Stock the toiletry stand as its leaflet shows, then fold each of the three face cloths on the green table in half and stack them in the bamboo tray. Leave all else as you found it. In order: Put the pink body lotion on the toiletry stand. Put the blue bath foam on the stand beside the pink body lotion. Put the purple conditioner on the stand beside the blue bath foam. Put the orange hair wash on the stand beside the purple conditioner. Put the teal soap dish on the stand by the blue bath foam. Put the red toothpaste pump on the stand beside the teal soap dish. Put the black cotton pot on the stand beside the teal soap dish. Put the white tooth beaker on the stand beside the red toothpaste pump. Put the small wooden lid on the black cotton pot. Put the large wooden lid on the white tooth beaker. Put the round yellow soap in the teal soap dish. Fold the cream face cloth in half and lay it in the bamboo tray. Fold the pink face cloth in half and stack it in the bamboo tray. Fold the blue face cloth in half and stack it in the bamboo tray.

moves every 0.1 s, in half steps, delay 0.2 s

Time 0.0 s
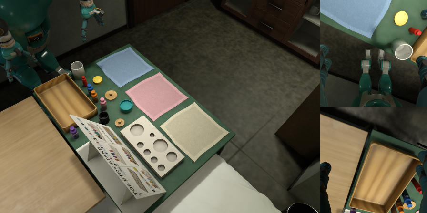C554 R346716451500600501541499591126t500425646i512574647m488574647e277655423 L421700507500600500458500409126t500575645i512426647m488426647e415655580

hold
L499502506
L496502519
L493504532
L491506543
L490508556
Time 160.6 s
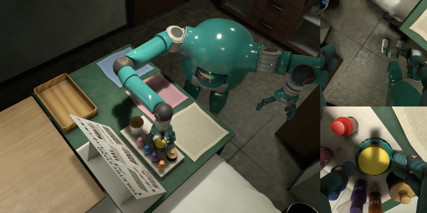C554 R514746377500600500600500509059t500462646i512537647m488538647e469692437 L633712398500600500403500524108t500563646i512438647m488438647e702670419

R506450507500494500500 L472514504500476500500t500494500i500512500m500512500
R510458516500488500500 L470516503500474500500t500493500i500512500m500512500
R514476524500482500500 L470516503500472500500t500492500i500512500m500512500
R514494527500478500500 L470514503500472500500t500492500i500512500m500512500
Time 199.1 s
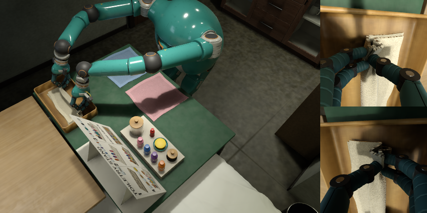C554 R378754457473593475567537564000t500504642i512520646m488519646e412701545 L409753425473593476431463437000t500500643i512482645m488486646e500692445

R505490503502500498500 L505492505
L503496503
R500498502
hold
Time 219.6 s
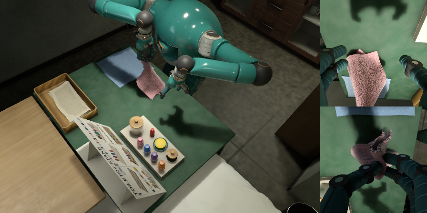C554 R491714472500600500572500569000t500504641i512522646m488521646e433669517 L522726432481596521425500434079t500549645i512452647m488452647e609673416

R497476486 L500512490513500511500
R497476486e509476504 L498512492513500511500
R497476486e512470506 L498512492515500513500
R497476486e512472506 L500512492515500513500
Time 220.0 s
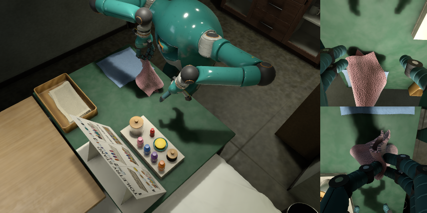C554 R490709469500600500572500569000t500504641i512522646m488521646e435666517 L521728430472591531425500434079t500549645i512452647m488452647e613675418

R497478486 L501514494513500513500
R497480486 L499512494513500513500
R497484486 L499514494513500513500
R497486486 L498514492513500513500
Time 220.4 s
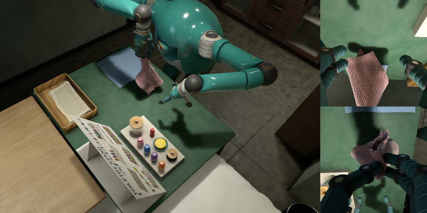C554 R490704466500600500573500569000t500504641i512522646m488521646e437661517 L521731428464584541425500434079t500549645i512452647m488452647e616676419

R497488488 L501512494513500511500
R497488488 L499510496513500511500
R498488490 L499510496510500510500
R498490490 L499510496510500508500
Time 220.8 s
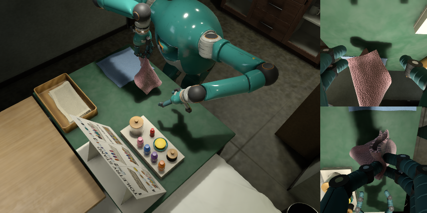C554 R489701464500600500573500569000t500504641i512522646m488521646e439660516 L520733427457576549425500434079t500549645i512452647m488452647e617677420

R498492492e504492501 L499508496508500506500
R499492494e505484505 L499508496508500506500
R499494496e506482507 L500506498505500505500
R499496496e504486507 L500504498503500503500
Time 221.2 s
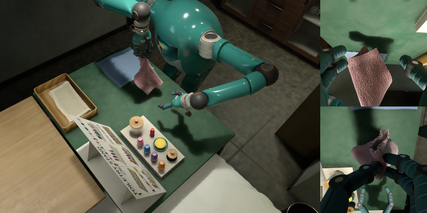C554 R489699462500600500573500569000t500504641i512522646m488521646e440658516 L520735426452569554425500434079t500549645i512452647m488452647e617677419

Re503492503
R500498498 L500500500
hold
hold
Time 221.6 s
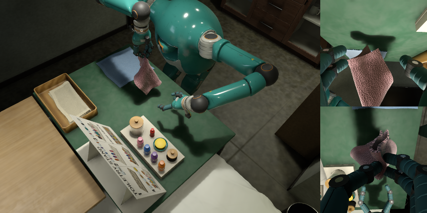C554 R488698461500600500573500569000t500504641i512522646m488521646e441656517 L520736426451567556425500434079t500549645i512452647m488452647e617677419

hold
hold
hold
hold
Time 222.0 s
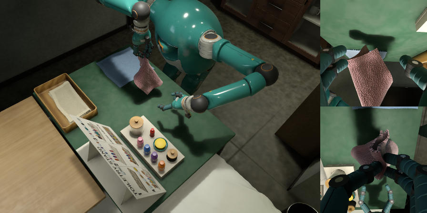C554 R488698461500600500573500569000t500504641i512522646m488521646e441656517 L520736426451567555425500434079t500549645i512452647m488452647e617677419

hold
hold
hold
hold
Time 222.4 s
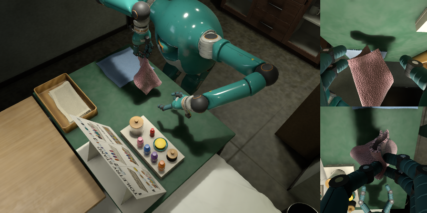C554 R488698461500600500573500569000t500504641i512522646m488521646e441656517 L520736426451567555425500434079t500549645i512452647m488452647e617677419

hold
hold
hold
hold
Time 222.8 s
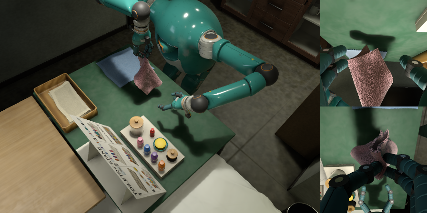C554 R488698461500600500573500569000t500504641i512522646m488521646e441656517 L520736426451567555425500434079t500549645i512452647m488452647e617677419

hold
hold
hold
hold
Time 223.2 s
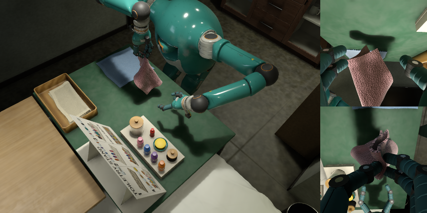C554 R488698461500600500573500569000t500504641i512522646m488521646e441656517 L520736426451567555425500434079t500549645i512452647m488452647e617677419

hold
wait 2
R500500500500502500500
R498500500500506500500
R498498500500508500500
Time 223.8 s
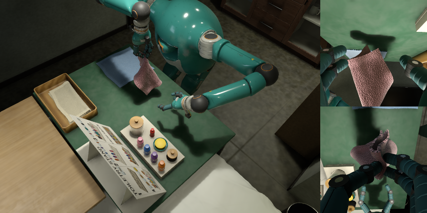C554 R488698461500600500573500569000t500504641i512522646m488521646e441656517 L520736426451567555425500434079t500549645i512452647m488452647e617677419

R500498500500510500500
R500500500500512500500
R498500500500514500500
R498500502500516498500
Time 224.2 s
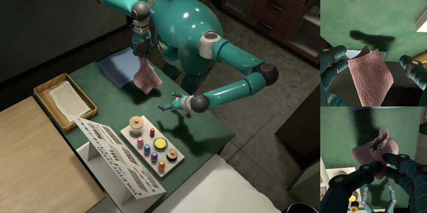C554 R488698461500600500577500564000t500504641i512522646m488521646e441656517 L520736426451567555425500434079t500549645i512452647m488452647e617677419

R498500502500518498500
R498500500500520500500
R500500500500520500500
R500500500500522500500
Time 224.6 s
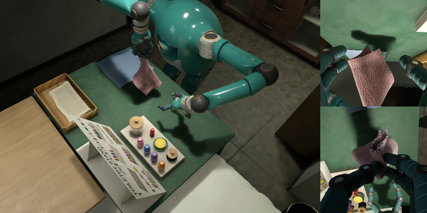C554 R488698461500600500584500554000t500504641i512521646m488521646e441655518 L520736426451567555425500434079t500549645i512452647m488452647e617677419

R498500500500526500500
R496500501500528500500
R496500501500528500500
R498500502500530500500
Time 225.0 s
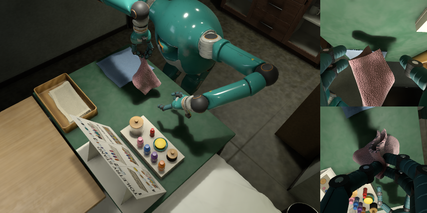C554 R488698461500600500593500538000t500504641i512521646m488521646e441654519 L520736426451567555425500434079t500549645i512452647m488452647e617677419

R498498502500532500500
R498498500500532500500
R498500500500530500500
R496500501500530500500
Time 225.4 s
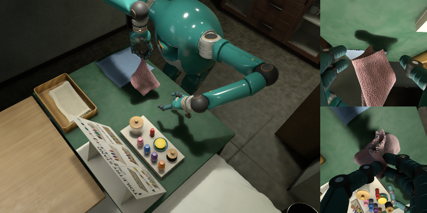C554 R487698462500600500599500516000t500505641i512521646m488521646e441652520 L520736426451567555425500434079t500549645i512452647m488452647e617677419

R496500501500532500500
R498500500500530500500
R498500502500528500500
R498500502500526500500
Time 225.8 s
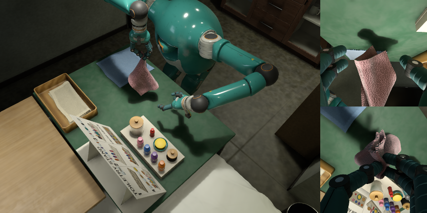C554 R486698462500600500600500493000t500505641i512521646m488521646e441651521 L520736426451567555425500434079t500549645i512452647m488452647e617677419

R498500500500524500500
R498500500500522500500
R498500500500522500500
R498500500500520500500
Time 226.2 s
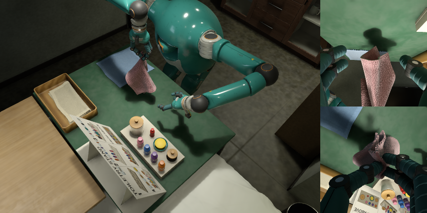C554 R486698462500600500597500474000t500505641i512521646m488520646e441650522 L520736426451567555425500434079t500549645i512452647m488452647e617677419

R498498500500516500500
R500498500500514500500
R500500500500514500500
R500500500500512500500
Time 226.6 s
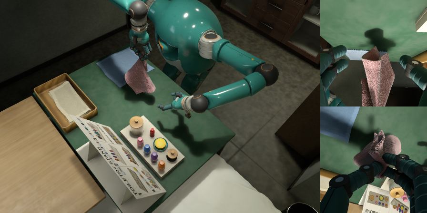C554 R486698462500600500592500461000t500505641i512521646m488520646e442649523 L520736426451567555425500434079t500549645i512452647m488452647e617677419

R498500500500510500500
R498500500500508500500
hold
R500500500500502500500
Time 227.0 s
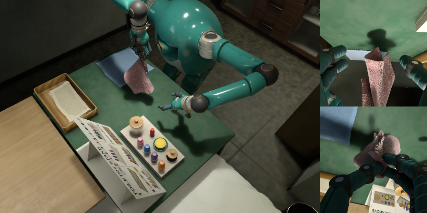C554 R485698462500600500589500454000t500505641i512521646m488520646e442648523 L520736426451567555425500434079t500549645i512452647m488452647e617677419

hold
hold
hold
hold
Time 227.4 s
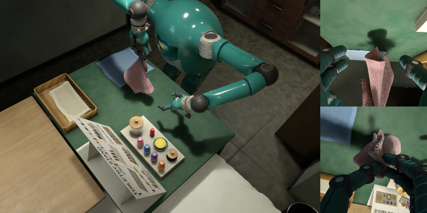C554 R485698462500600500588500452000t500505641i512521646m488520646e442648523 L520736426451567555425500434079t500549645i512452647m488452647e617677419

hold
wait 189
R498500500500502500500 L495498503500498502500
R496500499500506500500 L489494507499498504500
R496500499500508500500 L484492510497498507500
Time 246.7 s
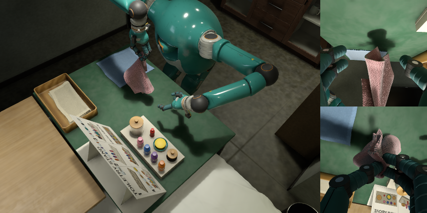C554 R485698462500600500588500452000t500505641i512521646m488520646e442648523 L520736426451567555425500434079t500549645i512452647m488452647e617677419

R493500497500510500500 L480490513496496509500
R491500498500510500500 L477490516496496509500
R491498498500512500500 L475488516494496512500
R491498498500514500500 L469486517495496513500
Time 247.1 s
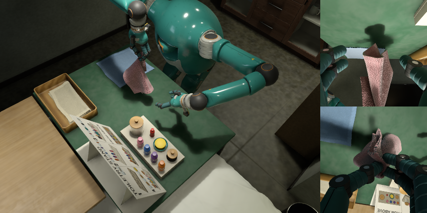C554 R484698462500600500585500447000t500505641i512521646m488520646e442648523 L516734429446565553427494432079t500549645i512452647m488452647e617677420

R489500496500514500500 L468484520493494514500
R489500496500512500500 L466484520493494514500
R491500498500512500500t500512493 L468486520495494513500
R493500497500510500500 L471488519494496512500
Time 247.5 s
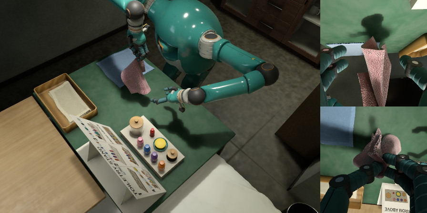C554 R482698461500600500579500439000t500505641i512521646m488520646e441648524 L509731433438562548430484430079t500549645i512452647m488452647e617677420

R493500497498508500500 L475488516494496512500
R496500499498508500500 L478488513496496509500
R498500498500506500500 L482492512497496507500
R498500498 L488494509497498507500
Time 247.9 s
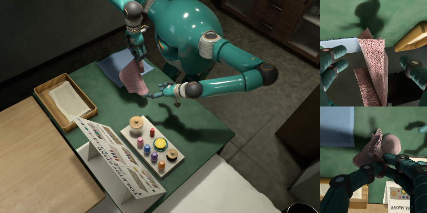C554 R480698461500600500575500434000t500505641i512521646m488520646e441648525 L503728436431558543434476429079t500549645i512452647m488452647e616677419

L491496506
L494498501
L496498501
hold
